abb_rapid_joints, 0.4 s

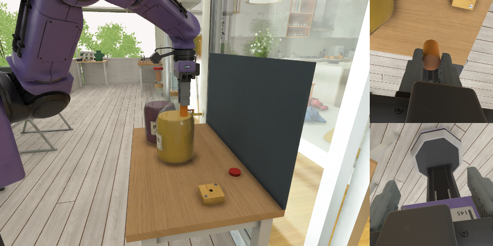R joints 141 20 82 97 100 116 -143, 350 2 435, 0 0 -100, 0 -100 0, 94. L joints 137 -4 -87 112 71 -89 -26, 229 582 313, 1 0 -100, 75 -66 1, 24. Torso joints 680. Base. Camera 619 62 474, -56 75 -34, 80 60 0
T_ROB_R: MoveAbsJ [140.8,19.7,82.5,97.0,99.6,116.5,-142.7], vmax, fine, tool0;
T_ROB_R: g_MoveTo 94.0;
T_ROB_L: MoveAbsJ [137.5,-3.9,-87.1,112.2,71.2,-89.2,-25.8], vmax, fine, tool0;
T_ROB_L: g_MoveTo 24.3;
Set_torso [680.4];
Set_base [0.0,0.0,0.0];

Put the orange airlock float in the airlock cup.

T_ROB_R: MoveAbsJ [140.8,19.6,82.5,97.0,99.6,116.4,-142.7], vmax, fine, tool0;
T_ROB_L: MoveAbsJ [146.2,5.9,-97.2,95.4,66.2,-102.2,-21.8], vmax, fine, tool0;
T_ROB_L: g_MoveTo 0.0;
